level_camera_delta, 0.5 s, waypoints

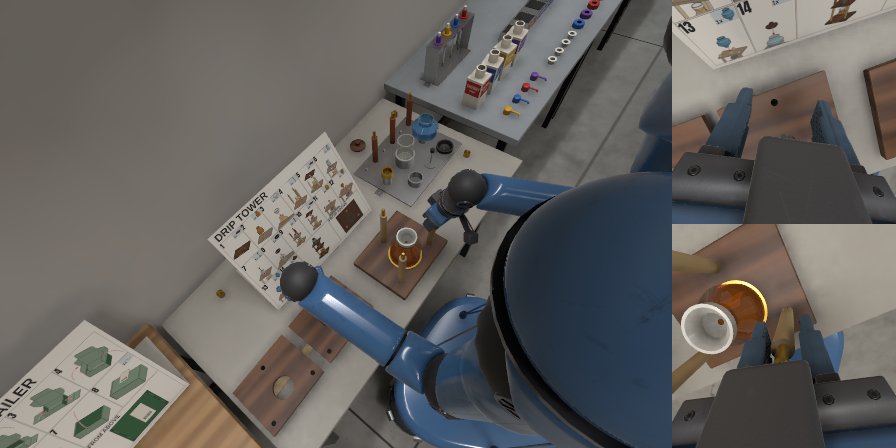R 152 850 478, -16 96 22, 81 0 58, 31. L -177 857 321, -12 94 32, 94 0 35, 61. Base. Camera 988, -11 86 49, 99 12 0

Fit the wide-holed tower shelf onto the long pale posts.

R486400499503486503500 L500500500500500500490 B500500500
